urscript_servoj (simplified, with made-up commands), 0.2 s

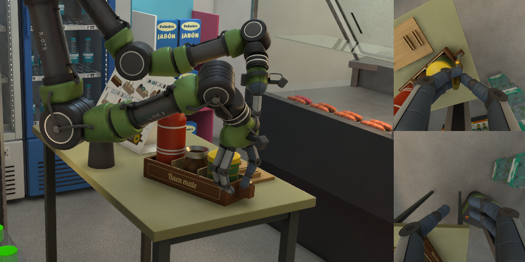R joints 25 6 111 32 -91 133, 504 -350 206, 0 0 -100, -86 -51 0, 32, tips 0 -25 145, 12 24 146, -12 24 146. L joints -14 31 80 39 -100 113, 616 14 242, -2 2 -100, -5 -100 -2, 0, tips 0 8 145, 12 -4 146, -12 -11 146. Torso joints 737. Base. Camera 250 -1530 666, 13 95 -28, 99 -12 5
right: servoj([0.4305, 0.0978, 1.9386, 0.5630, -1.5909, 2.3137])
right: rq_move(191)
right: set_thumb([0.000, -0.025, 0.145])
right: set_index([0.012, 0.024, 0.146])
right: set_middle([-0.012, 0.024, 0.146])
left: servoj([-0.2514, 0.5424, 1.4026, 0.6814, -1.7466, 1.9725])
left: rq_move(255)
left: set_thumb([0.000, 0.008, 0.145])
left: set_index([0.012, -0.004, 0.146])
left: set_middle([-0.012, -0.011, 0.146])
set_torso([0.737])
set_base([0.000, 0.000, 0.0000])

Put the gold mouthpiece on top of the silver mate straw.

right: servoj([0.4311, 0.0971, 1.9410, 0.5635, -1.5921, 2.3140])
right: set_index([0.012, 0.023, 0.146])
left: servoj([-0.2523, 0.5479, 1.4229, 0.6848, -1.7676, 1.9906])
left: set_thumb([0.000, -0.001, 0.141])
left: set_index([0.012, -0.002, 0.145])
left: set_middle([-0.012, 0.003, 0.139])
set_base([0.000, 0.000, -0.0003])
